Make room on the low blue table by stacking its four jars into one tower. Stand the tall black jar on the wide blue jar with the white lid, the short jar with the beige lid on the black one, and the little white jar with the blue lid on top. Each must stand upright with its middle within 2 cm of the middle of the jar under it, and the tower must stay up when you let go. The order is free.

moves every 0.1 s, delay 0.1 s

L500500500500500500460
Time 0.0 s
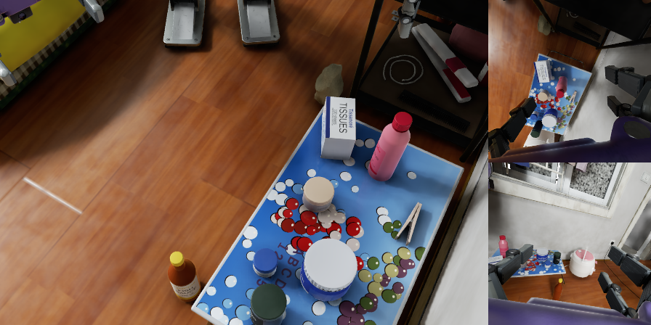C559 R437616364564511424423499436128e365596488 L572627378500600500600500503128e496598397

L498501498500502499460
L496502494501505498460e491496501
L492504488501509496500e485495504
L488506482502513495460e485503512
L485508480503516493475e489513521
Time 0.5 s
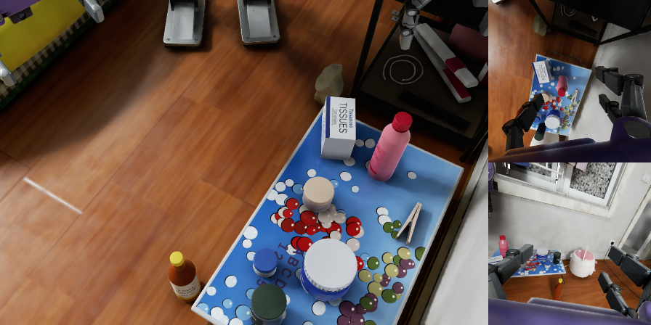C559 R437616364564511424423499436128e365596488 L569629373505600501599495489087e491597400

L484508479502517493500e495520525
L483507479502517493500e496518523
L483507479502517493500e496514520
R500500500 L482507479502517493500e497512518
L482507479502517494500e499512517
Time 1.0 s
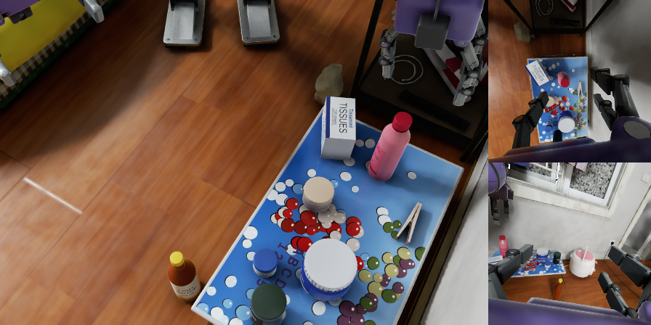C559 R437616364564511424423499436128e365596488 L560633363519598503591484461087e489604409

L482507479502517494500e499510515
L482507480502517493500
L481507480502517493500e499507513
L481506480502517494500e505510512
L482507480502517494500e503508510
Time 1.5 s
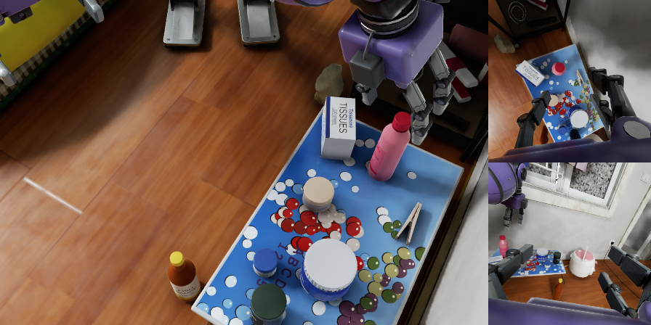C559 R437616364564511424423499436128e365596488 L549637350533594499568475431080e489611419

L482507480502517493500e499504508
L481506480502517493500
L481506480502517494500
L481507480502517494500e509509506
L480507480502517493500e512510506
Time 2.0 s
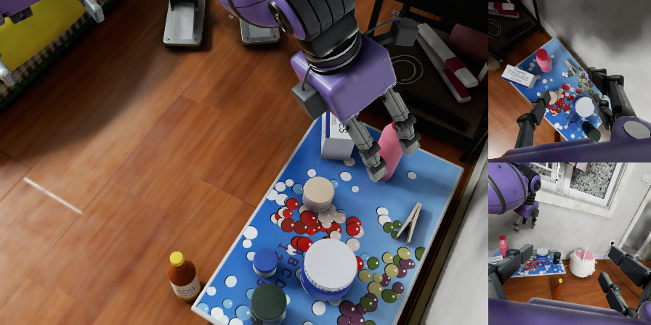C559 R437616364564511424423499436128e365596488 L539640341542590492542472414080e489612421

L481507481502517493500
L481507480502517494500
L481507480502517494500e513507501
L481508481502517494500e515508500
L481509481502517494500
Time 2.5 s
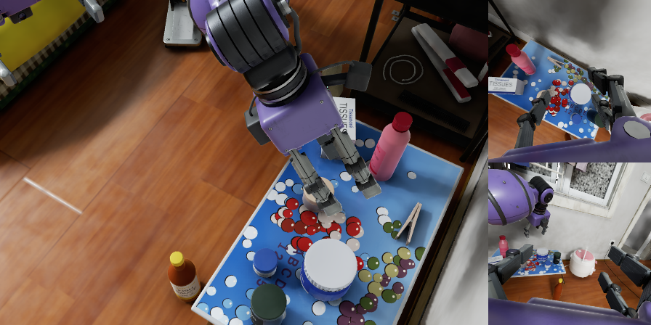C559 R437616364564511424423499436128e365596488 L529644330550585481509473404080e494615423

L481508480502517494500
L481508480502517493500
L481509481502517493500
L481509481502517494500
L482510480502517494500
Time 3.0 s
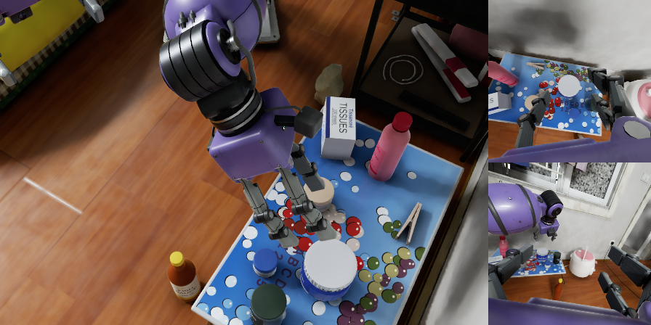C559 R437616364564511424423499436128e365596488 L518649319552579468475479406080e497616421

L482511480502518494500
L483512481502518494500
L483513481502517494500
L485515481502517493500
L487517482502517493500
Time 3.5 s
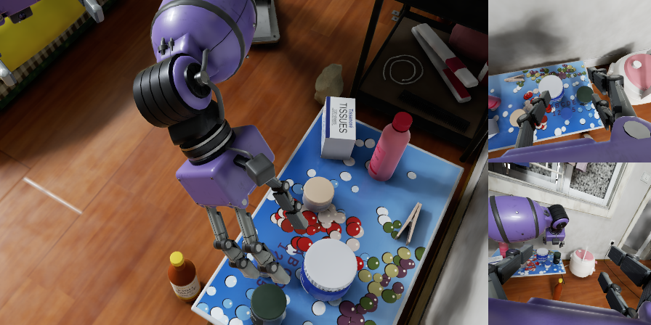C559 R437616364564511424423499436128e365596488 L508656308549574454441490420080e501616417

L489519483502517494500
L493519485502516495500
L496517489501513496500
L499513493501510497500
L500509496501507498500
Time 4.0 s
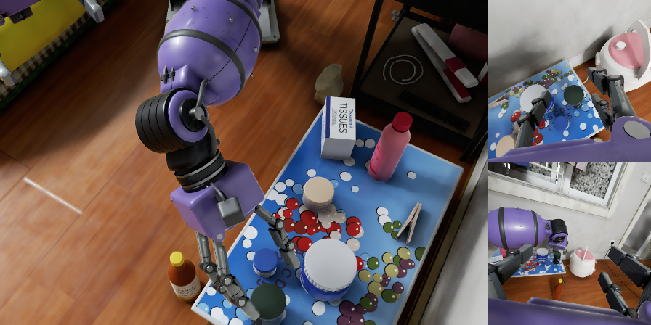C559 R437616364564511424423499436128e365596488 L504665301544571444423498437080e505616415

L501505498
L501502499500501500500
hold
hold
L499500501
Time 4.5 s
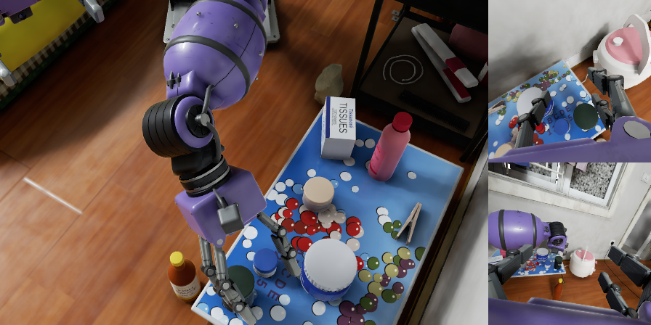C559 R437616364564511424423499436128e365596488 L504667300542570443420500441080e507616414

L494499505500502500500
L487499509500505500500
L481499512500508500500
L479502513500509500500
L484513509500508500500e497506514
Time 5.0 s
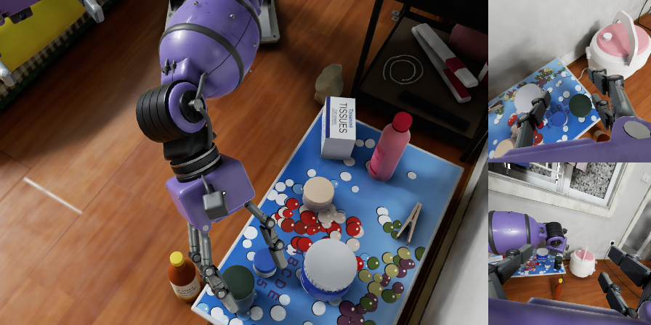C559 R437616364564511424423499436128e365596488 L498666304537571440415500448080e506619419

L491526503500507500500
L497532501500505500500
L499530500
L500521500
L500512500500500501465
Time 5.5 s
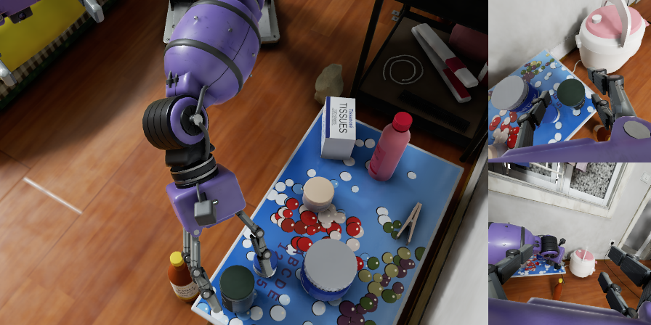C559 R437616364564511424423499436128e365596488 L495680306532570436410500455080e507621422

L500506500
L500503500
hold
hold
hold
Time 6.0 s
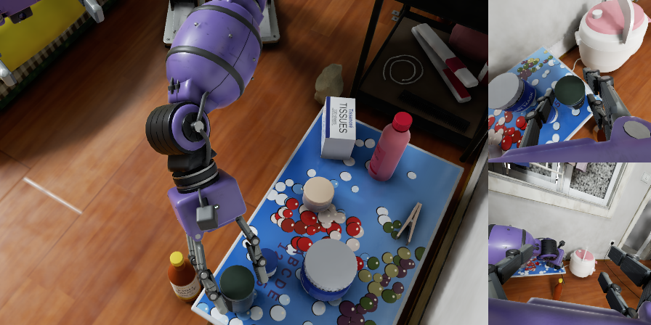C559 R437616364564511424423499436128e365596488 L495682306531571436410499456050e507620421

hold
hold
hold
L498493499
L497484499
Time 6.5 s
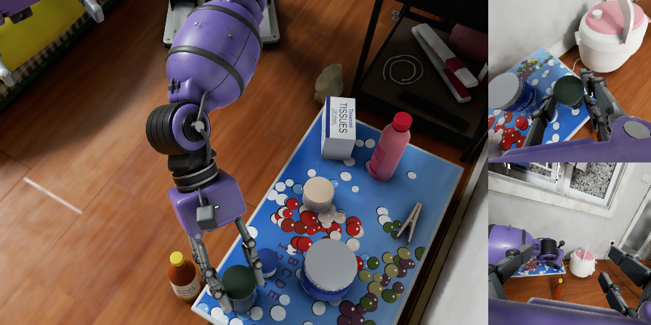C559 R437616364564511424423499436128e365596488 L495682306531571437410499456049e507620421

L500470499499501500500
L507462502499502500500
L520462505500503500500
L532468508500504500500
L541477509499504499500e522512518
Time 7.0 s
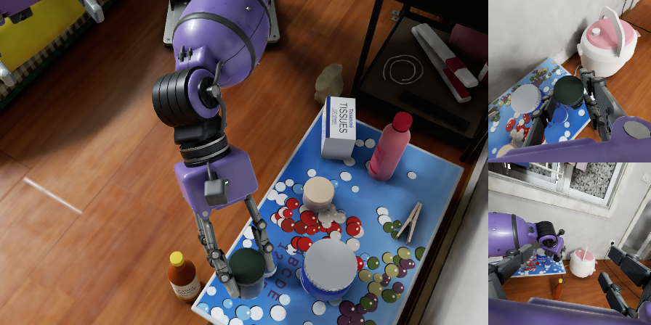C559 R437616364564511424423499436128e365596488 L500666307528571435409499459049e509623426

L545485510499504499500e524511517
L547491510500503499500e528510516
L545497510500503500500e530509514
L537502508500503500500e526507513
L529505507
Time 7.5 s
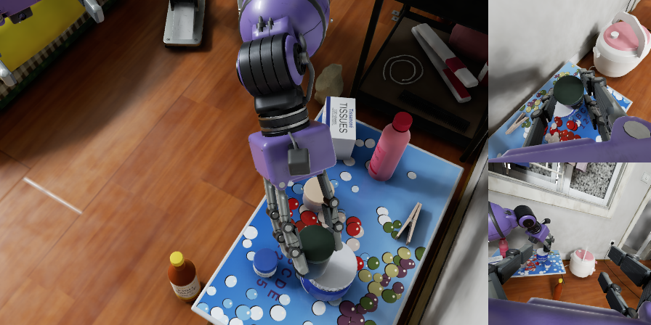C559 R437616364564511424423499436128e365596488 L525661313523571433406499467049e526630436

L519506504
L510505502499500499500
L504504501
L501501501500500500500
hold
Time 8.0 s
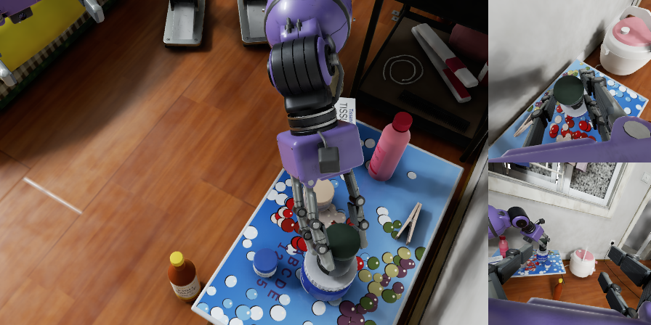C559 R437616364564511424423499436128e365596488 L531663314523570433406500467049e530630438

hold
hold
hold
L499503500
L498507499500500500530
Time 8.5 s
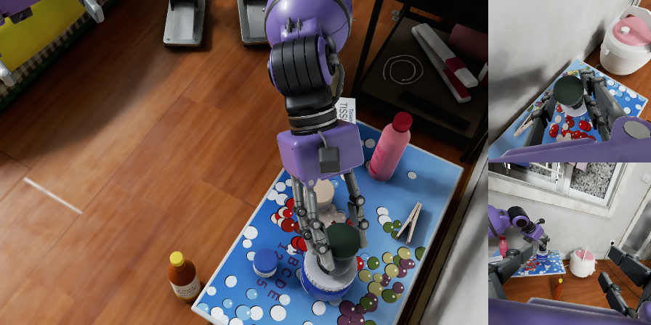C559 R437616364564511424423499436128e365596488 L531664314523570433406499467049e530630438

L498506500
L499503500
hold
hold
hold
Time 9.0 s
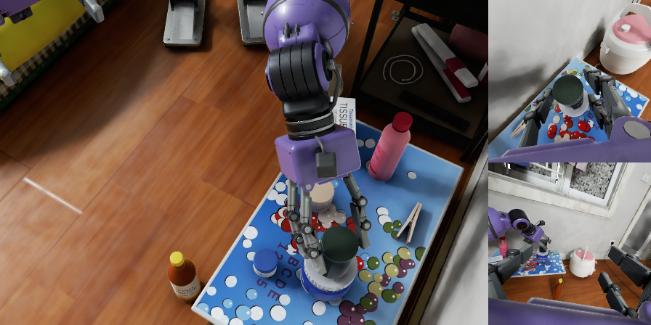C559 R437616364564511424423499436128e365596488 L530665314523570433406499467080e530630438

hold
hold
hold
L498498508
L495496517e506503514
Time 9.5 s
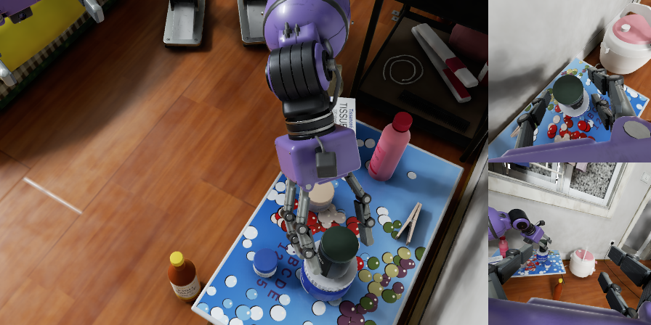C559 R437616364564511424423499436128e365596488 L530665315523570433406499467080e530631439

L492496530502502501500e513505523
L492498541504503501500
L494503548506503501500
L497509549507503502500
L501517546507504502500e509502537
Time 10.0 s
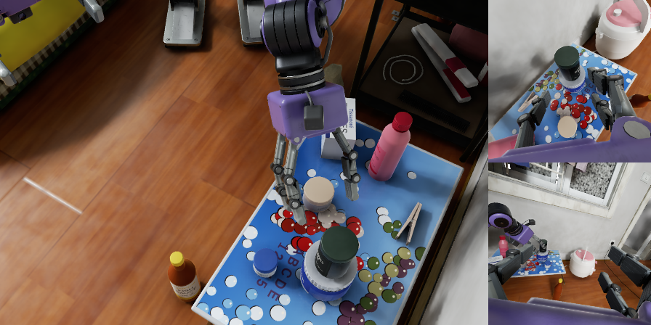C559 R437616364564511424423499436128e365596488 L527665334519575437404500471080e534633452

L504523541506504502500e509500535
L506526531505503501500e510499526
L507525521505502501500e509499516
L505519511e505499508
L503512503501501500500e502500503
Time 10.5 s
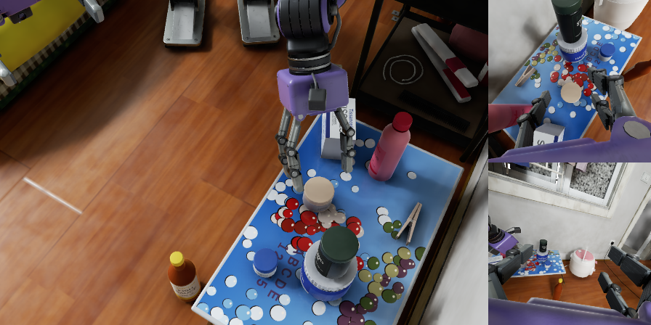C559 R437616364564511424423499436128e365596488 L529677352514581443403500476080e540633469

L501506500e501500500
hold
hold
hold
L500506499500497500500
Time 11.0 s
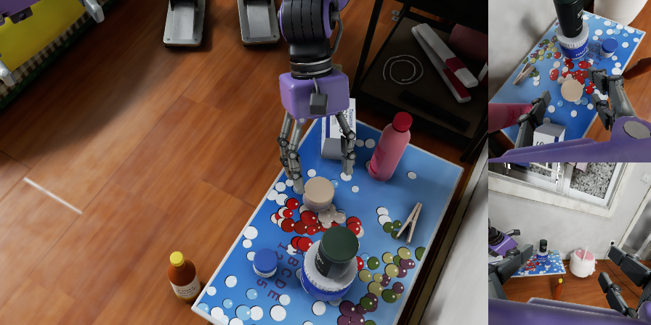C559 R437616364564511424423499436128e365596488 L529679352513581444403500477080e540633469

L500512498500495500500
L500518497500494500500
L500521498500494500466
L500518498
L500511499
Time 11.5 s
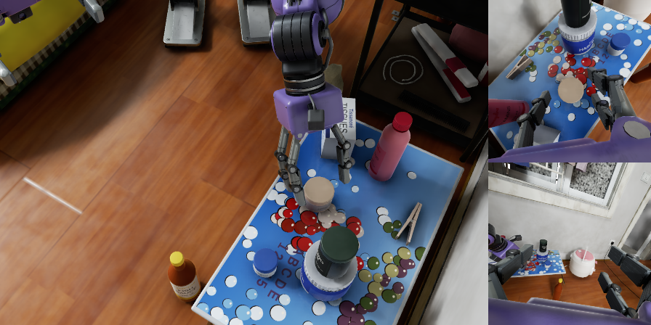C559 R437616364564511424423499436128e365596488 L530688351519581445405500468079e536633467

L500505499
hold
hold
hold
hold
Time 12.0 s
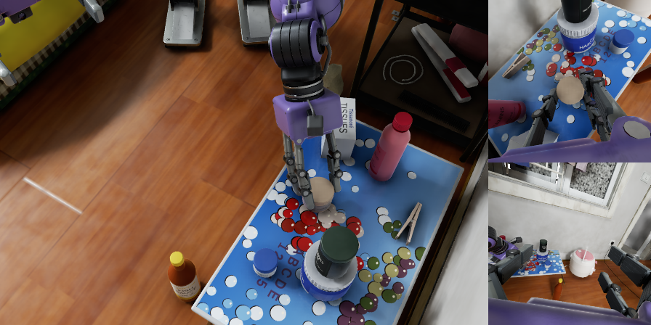C559 R437616364564511424423499436128e365596488 L530689350518581445405500468047e536633466

hold
L500492499500500500495
L500482497e497500498
L500468494500498500500e494500494
L500458492500497500500e496500488
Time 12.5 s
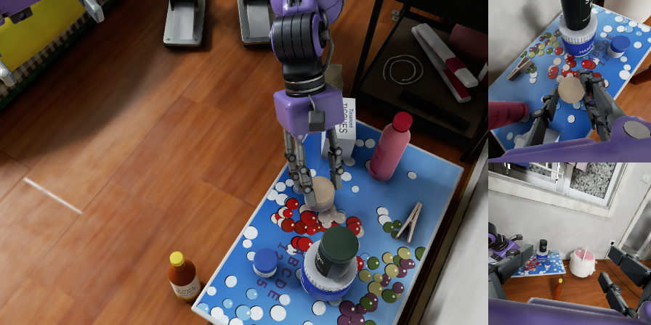C559 R437616364564511424423499436128e365596488 L530682349519581445405500468045e535633465

L501453489500496500500e508500479
L501452486500495500500e508499472
L501462486500496500500
L500481492
hold
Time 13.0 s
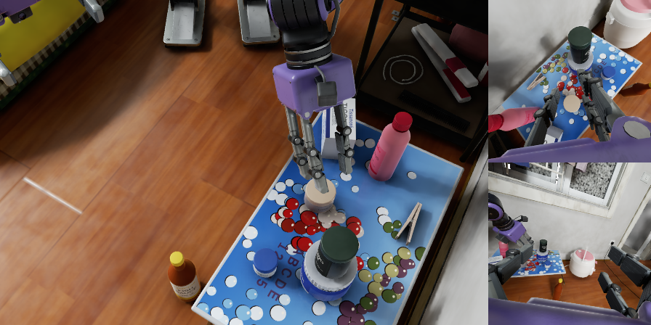C559 R437616364564511424423499436128e365596488 L530661343522581446408499462042e537633456

hold
L500506503501499500538
L500513506501497501500
L499524510502495501500
L498531513503493501500
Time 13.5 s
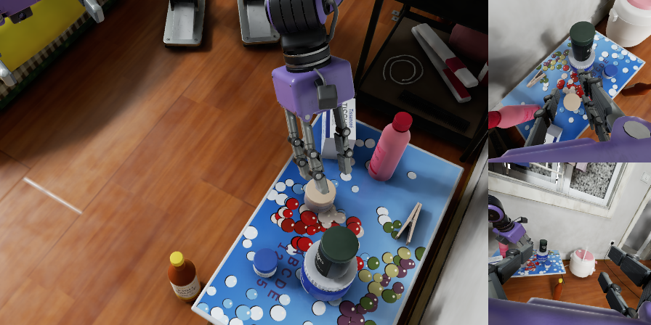C559 R437616364564511424423499436128e365596488 L530667346523583449409499458042e535633457

L498530513503493501500e498500508
L499524511502495501500e506500504
L500517508502496501500e506500502
L500510505
L500504502
